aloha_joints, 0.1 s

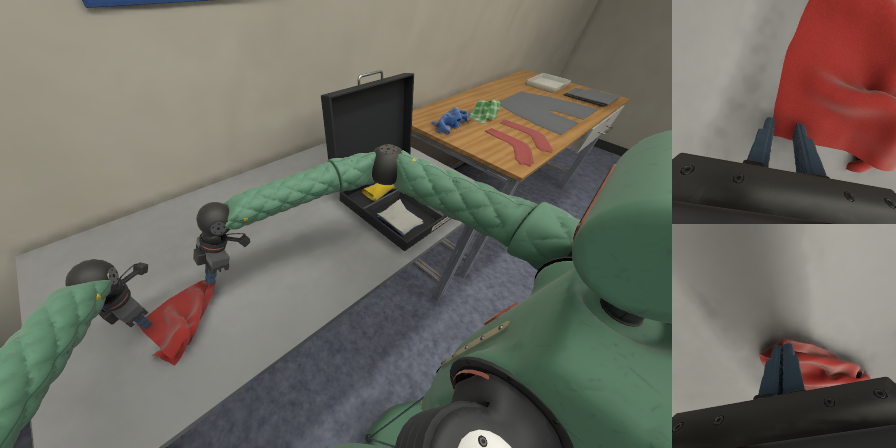R joints 88 1 -95 79 -88 66 -13, 758 340 46, -1 31 -95, -100 0 0, 2. L joints 102 69 -115 97 -83 71 -48, 762 531 18, 3 -10 -99, -96 -28 0, 24. Torso joints 598. Base. Camera 144 409 772, 54 -48 -69, -64 -77 4
[1.776, 1.197, -2.008, 1.692, -1.453, 1.238, -0.838, 0.22, 1.527, 0.009, -1.657, 1.372, -1.530, 1.160, -0.227, 0.01, 0.598, 0.000, 0.000, 0.000]

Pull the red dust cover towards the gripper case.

[1.762, 1.197, -1.998, 1.691, -1.458, 1.234, -0.840, 0.22, 1.518, 0.022, -1.650, 1.384, -1.537, 1.135, -0.230, 0.01, 0.599, 0.000, 0.000, 0.000]
